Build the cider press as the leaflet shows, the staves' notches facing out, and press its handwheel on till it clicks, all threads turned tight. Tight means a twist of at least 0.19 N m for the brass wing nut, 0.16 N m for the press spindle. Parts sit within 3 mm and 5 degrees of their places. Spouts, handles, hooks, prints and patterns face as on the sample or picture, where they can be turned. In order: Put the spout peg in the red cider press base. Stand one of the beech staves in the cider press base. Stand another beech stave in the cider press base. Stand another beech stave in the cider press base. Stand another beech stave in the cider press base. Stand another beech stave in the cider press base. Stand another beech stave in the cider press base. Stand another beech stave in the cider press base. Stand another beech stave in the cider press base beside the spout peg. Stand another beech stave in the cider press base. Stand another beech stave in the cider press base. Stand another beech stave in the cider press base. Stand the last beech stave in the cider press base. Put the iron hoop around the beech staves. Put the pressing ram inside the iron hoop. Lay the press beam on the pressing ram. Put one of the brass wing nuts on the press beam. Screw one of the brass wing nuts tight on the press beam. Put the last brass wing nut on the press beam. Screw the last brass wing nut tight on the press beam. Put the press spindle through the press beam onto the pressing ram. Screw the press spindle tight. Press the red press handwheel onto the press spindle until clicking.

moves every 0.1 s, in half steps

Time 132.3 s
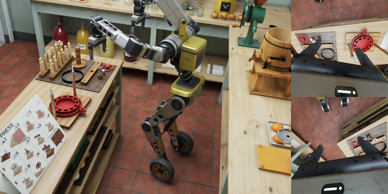C537 R503740757500600500449500414110e548697812 L445740672500600500449500414110e498699624

hold
R500496500 L500496500
R500484500e500484500 L500484500e500484500
R500468500e500466500 L500468500e500468500
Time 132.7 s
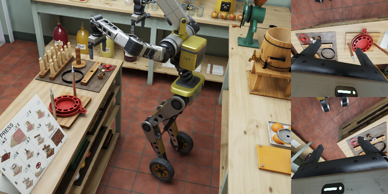C537 R503738757500600500449500414110e548696812 L445738672500600500449500414110e498697625

R500456500e500456500 L500456500e500456500
R500448500e500454497 L500448500e500452503
R500448500e500454497 L500448500e500452503
R500456500e500456500 L500456500e500456500
